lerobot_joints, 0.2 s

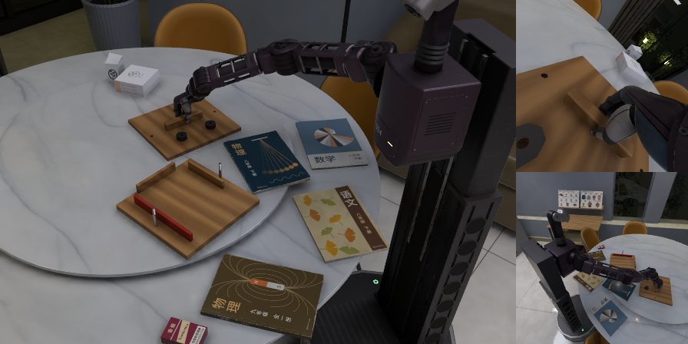R joints 62 58 -81 47 55 -47 66, 535 -568 31, 3 3 -100, 50 -86 -1, 16, tips 13 24 104, 18 53 106, 4 52 105, -11 50 102, -24 48 92. Torso joints 658. Base. Camera 703 923 1020, -21 -74 -63, -96 26 2
{"j1.pos": 62.3, "j2.pos": 58.5, "j3.pos": -80.5, "j4.pos": 46.6, "j5.pos": 55.4, "j6.pos": -46.9, "j7.pos": 66.2, "grip.pos": 20, "thumb_x.pos": 12.7, "thumb_y.pos": 24.3, "thumb_z.pos": 104.2, "index_x.pos": 18.1, "index_y.pos": 53.3, "index_z.pos": 105.7, "middle_x.pos": 3.6, "middle_y.pos": 52.0, "middle_z.pos": 105.3, "ring_x.pos": -10.6, "ring_y.pos": 50.0, "ring_z.pos": 102.1, "little_x.pos": -23.8, "little_y.pos": 48.4, "little_z.pos": 91.9, "t1.pos": 657.6, "forward.pos": 0.0, "left.pos": 0.0, "turn_left.pos": 0.0}

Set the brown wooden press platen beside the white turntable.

{"j1.pos": 62.1, "j2.pos": 58.4, "j3.pos": -80.5, "j4.pos": 46.6, "j5.pos": 55.4, "j6.pos": -46.7, "j7.pos": 66.3, "grip.pos": 1, "thumb_x.pos": 12.7, "thumb_y.pos": 45.3, "thumb_z.pos": 97.2, "index_x.pos": 17.1, "index_y.pos": 42.3, "index_z.pos": 102.7, "middle_x.pos": 3.8, "middle_y.pos": 46.1, "middle_z.pos": 103.3, "ring_x.pos": -10.9, "ring_y.pos": 46.0, "ring_z.pos": 101.0, "little_x.pos": -23.9, "little_y.pos": 47.4, "little_z.pos": 92.0, "t1.pos": 657.6, "forward.pos": 0.0, "left.pos": 0.1, "turn_left.pos": 0.0}
